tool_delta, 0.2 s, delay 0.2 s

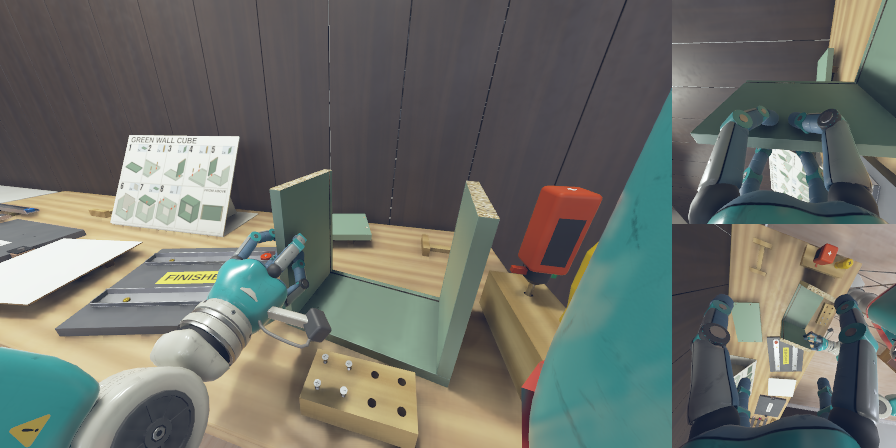R 153 -235 393, 0 100 0, -70 0 -72, 126, tips 0 -73 123, 72 0 123, 0 72 123, -72 0 123. L -67 161 287, 31 -11 94, 69 71 -15, 19, tips 0 16 121, 17 0 121, 0 -17 122, -16 0 121. Base. Head -46 23. Camera 295, 0 40 92, 100 0 0

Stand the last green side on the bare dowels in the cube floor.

R498499500500500500500i500500500m500500500r500500500 L503498500498498499485t500480487i469500477m500533475r531500477 E500500
